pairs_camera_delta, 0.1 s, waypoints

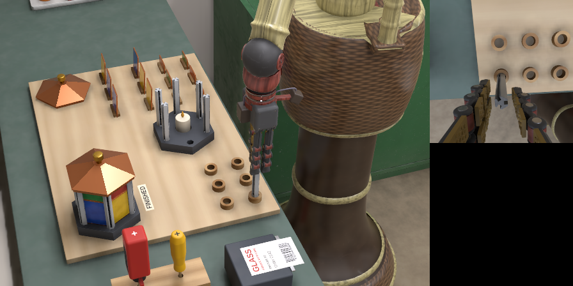R 95 39 1612, 0 76 65, -29 -62 73, 30. Base. Camera 2111, 0 -76 -65

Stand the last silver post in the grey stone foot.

position x=+0 y=-1 z=+0 rotation rx=+0.3 ry=-0.6 rz=-0.6 grip=-30
